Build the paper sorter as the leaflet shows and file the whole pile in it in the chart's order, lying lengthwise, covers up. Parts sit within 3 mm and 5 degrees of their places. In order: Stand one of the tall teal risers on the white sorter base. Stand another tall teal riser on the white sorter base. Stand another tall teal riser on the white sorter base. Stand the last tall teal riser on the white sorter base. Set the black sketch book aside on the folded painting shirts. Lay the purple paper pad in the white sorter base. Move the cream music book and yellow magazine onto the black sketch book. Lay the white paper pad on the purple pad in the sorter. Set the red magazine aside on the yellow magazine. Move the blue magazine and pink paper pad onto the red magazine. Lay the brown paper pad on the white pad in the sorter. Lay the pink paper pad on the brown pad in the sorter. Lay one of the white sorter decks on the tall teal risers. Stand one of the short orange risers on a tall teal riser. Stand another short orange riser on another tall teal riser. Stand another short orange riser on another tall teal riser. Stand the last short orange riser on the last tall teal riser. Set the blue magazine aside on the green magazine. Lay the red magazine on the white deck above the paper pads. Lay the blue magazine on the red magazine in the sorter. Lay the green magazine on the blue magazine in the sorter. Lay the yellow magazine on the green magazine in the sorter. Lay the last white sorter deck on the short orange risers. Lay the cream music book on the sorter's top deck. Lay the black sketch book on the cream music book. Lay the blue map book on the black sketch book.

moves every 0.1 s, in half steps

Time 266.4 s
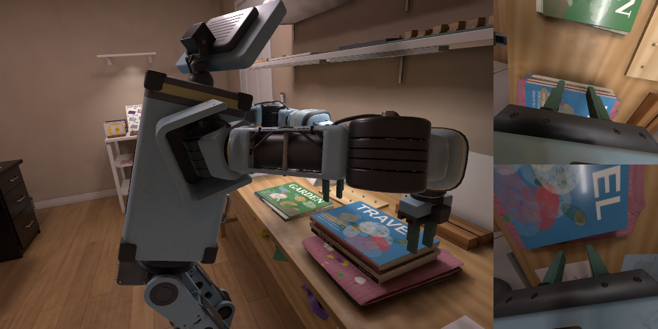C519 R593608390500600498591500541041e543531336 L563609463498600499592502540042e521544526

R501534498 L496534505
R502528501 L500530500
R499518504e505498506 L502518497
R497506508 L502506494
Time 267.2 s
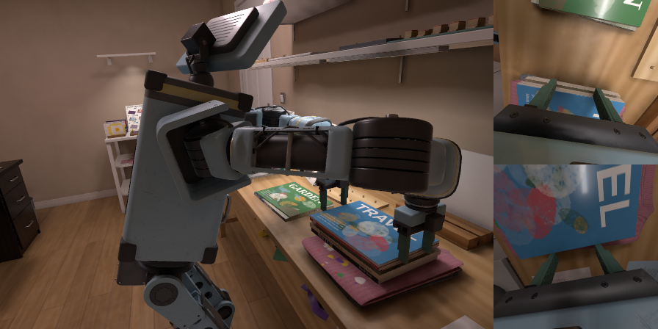C519 R593615392501600497591500541070e545532339 L564616461498600500592502540070e522548523

R493502512
hold
L502500487
hold
R495502514
R494502515 L504502485
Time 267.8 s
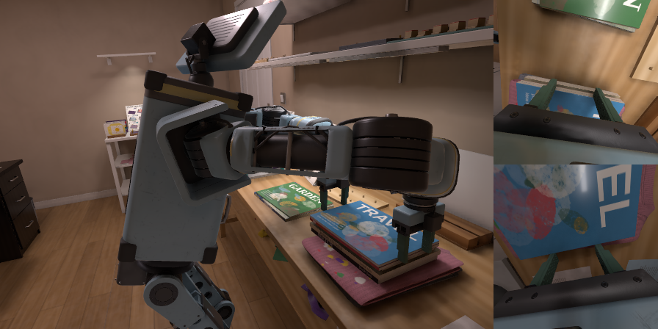C519 R592615392502600496592500540070e545532339 L564616461498600501591502541070e522548522

R494498518 L504498481497502498500
R493486520 L503486482
R490470523 L502470487e502478501
R481462538 L494462501
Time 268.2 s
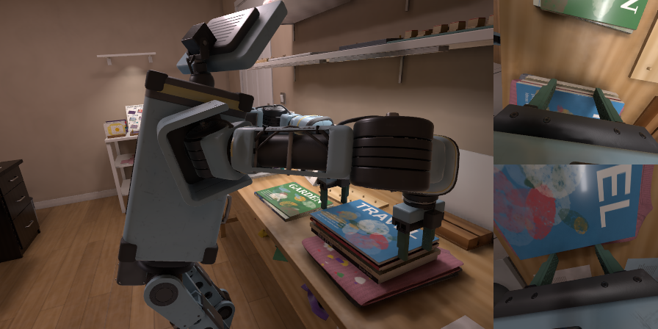C519 R592613393502600495592500540070e545531339 L564613462497600503591502541070e522546521

R471466558 L483466520
R460480583 L471478546
R451490601e528486543 L465488564
R446496612e534486558 L459494574
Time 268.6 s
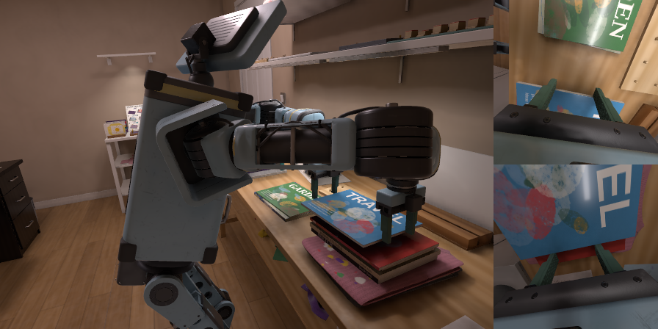C519 R586609405502600495592500540070e549528344 L557609474497600503591501541070e519543536

R443496615e535488564 L458496579
R442498617 L457496580
R442500617506496502500 L457498580e447494587
R445498616 L458496579e442490584
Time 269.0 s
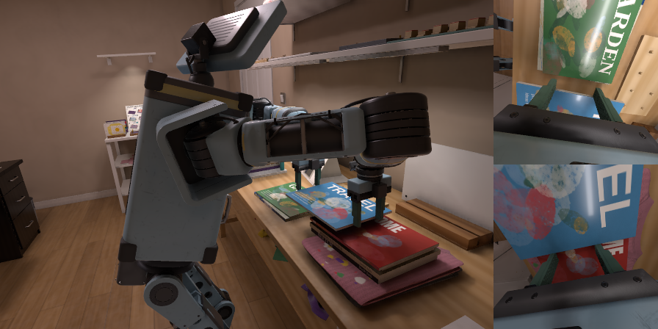C519 R576609426502600495592500540070e556527359 L547610495497600503591501541070e508542557

R447498617 L460498580494500498500e435494579
R445502619 L460502580e431500575
R448502619 L463502582e424498571
R447512617 L463510582
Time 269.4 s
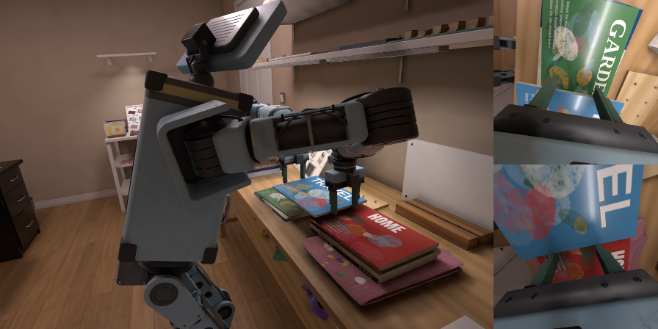C519 R567610445502600494592501540070e561527379 L538611513497600503591501541070e493541573

R451514618 L466512582
R451520618e501520606 L467520580
R455524616e493522605 L471524581
R458532616e487530603 L474530578
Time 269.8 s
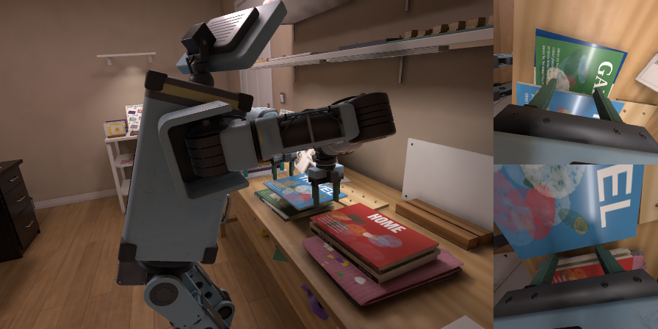C519 R558614466502600494592501540070e561531401 L529615535498600503591501541070e474542585

R460536613 L476536575
R464538598 L481540561493500500500
R469536582 L486538545
R477534558 L493534520
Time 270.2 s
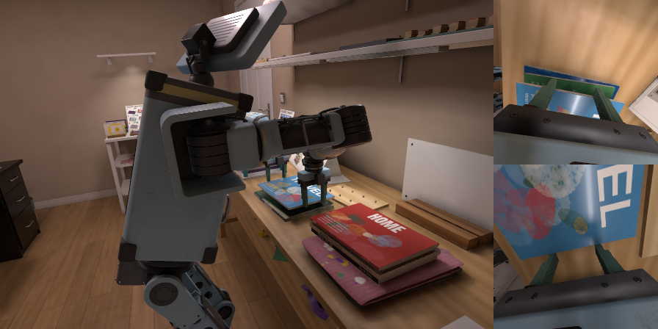C519 R552625486501600494592501540070e557539418 L522625555498600503591501541071e462545589

R484528535 L501528498
R489522524 L506522485
R490518520 L509518482e512502497
R488508519 L507508480
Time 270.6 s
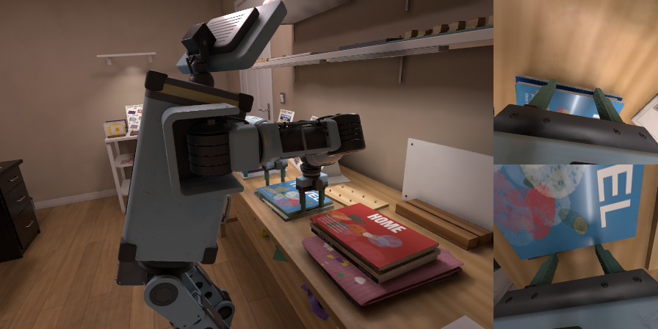C519 R551631489501600495592501540070e556544421 L521631557497600503591501542071e461547589

L507500480
hold
hold
R494498508 L503498492
R502498497e505492486 L499498502
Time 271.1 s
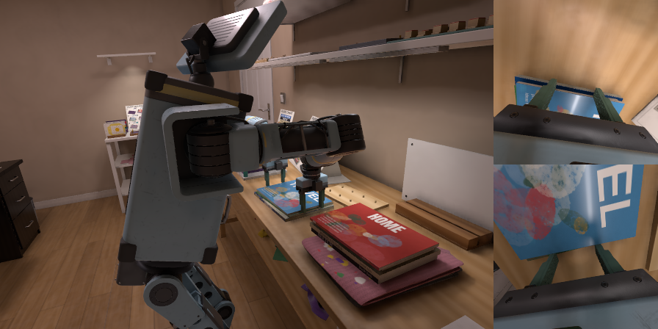C519 R551631489501600496592501540070e556544420 L521631557498600502591501541071e461547589

R506494489504498501500 L496492509496502499500
R508486486 L492486514
R505474486 L493474512
R506460485 L497458508
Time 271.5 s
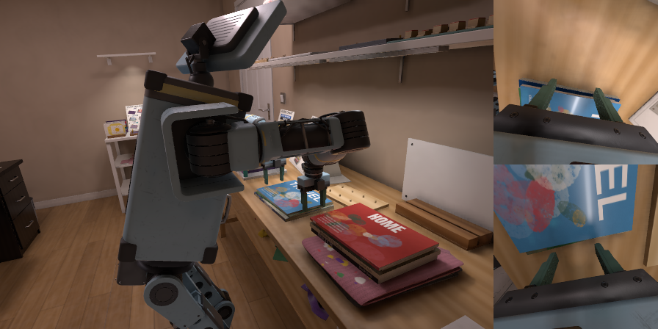C519 R552628486501600498591500541070e558541417 L520628559498600500591501541070e458545590

R512448474 L503446492
R518440459500500500460 L511440476500500500460
R527442440e514454435 L523442450
R534450425502500501500e513458420 L533450430
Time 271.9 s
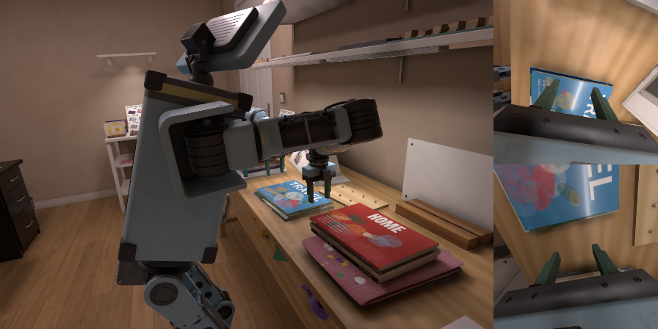C519 R556615477501600498591500541053e561533406 L523616554499600500591501541054e460542590

R538460416e510468410 L538460416
R538468413e504478408 L540468410498500499500
R539474412e499482409 L541476408
R540480410500500500500e494488408 L541482408
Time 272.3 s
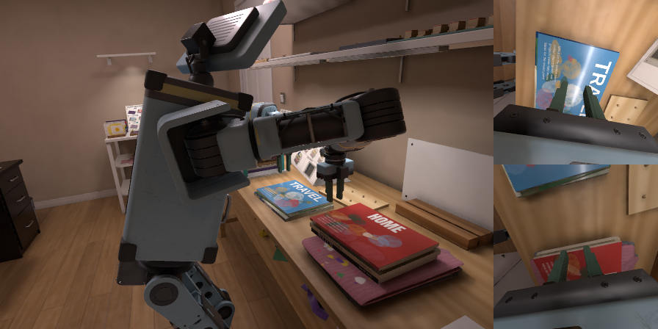C519 R565608459501600499591499541030e562527386 L532608535499600500591501540030e476539584

R539488409e490494410 L541488406497500500500e582494454
R539490409502500501500e485496414 L541492406e580494447
R540494407e479498414 L539496404e577498441
R538500406e476502419 L539498404e574504435
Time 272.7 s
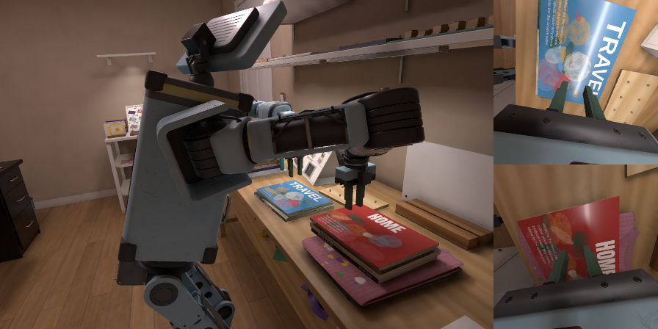C519 R574606438501600500591499541030e558526366 L541606514498600499591502540030e494539572

R537502408e474506425 L539500404498502499500e569506432
R537502408500500500500e471508428 L539502404e564506428
R540504407e469508432 L539504404498500499500e558508423
R540506407e467510438 L539506404498500499500e553508420
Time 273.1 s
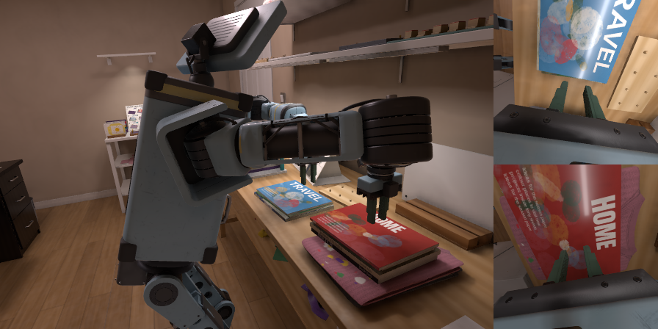C519 R582606418501600500591499541030e552528350 L550607493498600498592502540030e509540556

R537510408502498501500e468512443 L539510404e548510416
R536512409e469514449 L538512406498500499500e542512414
R534508418501500498500e471510458 L535508414e533510420
R529508432 L528506426498500499500e526508429
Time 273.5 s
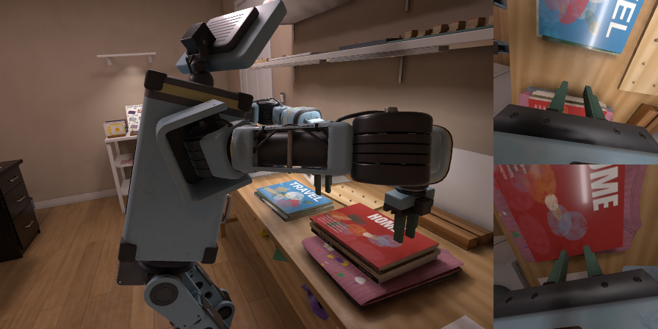C519 R590608398500600501591499542030e545530339 L559609473499600497592502540030e518542537

R521506448 L521506446e518508446
R514504465 L515504464e510504463
R508500483 L509502482
hold
